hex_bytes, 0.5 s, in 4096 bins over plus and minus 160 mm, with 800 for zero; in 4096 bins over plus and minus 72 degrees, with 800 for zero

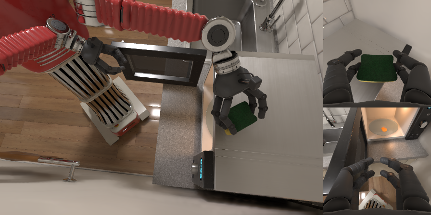R -190 616 392, 78 61 -16, -20 0 -98, 14, tips 18 -15 146, 18 15 146, -18 15 147, -18 -14 146. L 198 483 128, 37 63 -68, -88 0 -48, 71, tips 18 44 147, 18 -44 147, -18 -44 147, -18 44 146. Camera 867, -4 94 33, 100 4 0

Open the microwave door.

7D06E97C08298437F1E3E8008008008008008008008008008008008008008008008008008006EB8008008008008008008008008008007F1805
